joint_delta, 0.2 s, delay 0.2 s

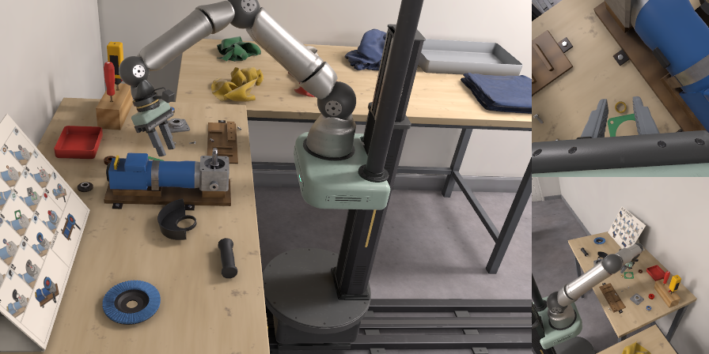R joints 20 49 52 84 -17 77 -118, 536 164 65, -36 21 -91, 51 86 0, 34. Torso joints 452. Camera 418 1464 847, -11 -83 -55, -99 7 8

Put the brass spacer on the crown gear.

R502523494478494511479500
